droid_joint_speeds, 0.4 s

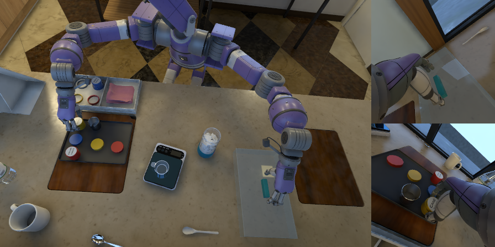R joints 125 61 -78 90 80 -65 16, 630 -296 888, 0 0 -100, 97 26 0, 43, tips 15 17 125, 24 75 126, 6 76 125, -10 40 66. L joints 140 56 -88 46 83 -68 5, 662 526 950, 0 0 -100, -97 -26 0, 88, tips 15 5 124, 24 -98 126, 7 -98 125, -10 -40 66. Torso joints 261. Base. Camera 944 215 1697, -50 -7 -86, -29 95 9

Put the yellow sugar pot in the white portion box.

[0.03, -0.01, 0.01, -0.01, 0.02, -0.04, -0.01, 0.73, 0.002, 0.031, -0.007, -0.002, -0.010, -0.003, 0.001, -0.011, -0.003, 0.000, 0.000, -0.006, -0.01, 0.00, 0.00, 0.00, 0.00, 0.01, 0.00, 0.09, 0.000, 0.000, 0.000, 0.000, 0.000, 0.000, 0.000, 0.000, 0.000, 0.000, 0.000, 0.000, 0.004, 0.000, 0.000, 0.000]
